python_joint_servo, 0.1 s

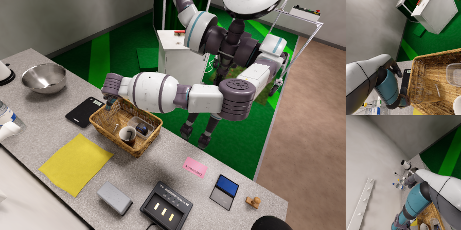R joints 48 129 21 141 -83 88 0, 368 -365 706, 95 4 -30, -8 -92 -38, 119, tips 21 -14 152, 30 130 154, 6 130 155. L joints 111 -2 -104 75 -46 45 97, 607 -387 238, 29 -28 -92, 70 71 0, 20, tips 24 -30 133, 25 -87 135, 9 -54 93. Torso joints 549. Camera 959 160 916, -57 -27 -78, -53 84 10
right.servo_j([0.838, 2.248, 0.371, 2.457, -1.450, 1.543, 0.003])
right.gripper.move(0.119)
right.move_thumb(0.021, -0.014, 0.152)
right.move_index(0.030, 0.130, 0.154)
right.move_middle(0.006, 0.130, 0.155)
left.servo_j([1.940, -0.041, -1.808, 1.310, -0.811, 0.786, 1.697])
left.gripper.move(0.020)
left.move_thumb(0.024, -0.030, 0.133)
left.move_index(0.025, -0.087, 0.135)
left.move_middle(0.009, -0.054, 0.093)
torso.move(0.549)

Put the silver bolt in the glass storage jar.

right.servo_j([0.843, 2.248, 0.373, 2.457, -1.446, 1.545, 0.002])
left.servo_j([1.988, 0.034, -1.794, 1.436, -0.824, 0.793, 1.770])
left.gripper.move(0.021)
left.move_index(0.025, -0.086, 0.136)
torso.move(0.548)
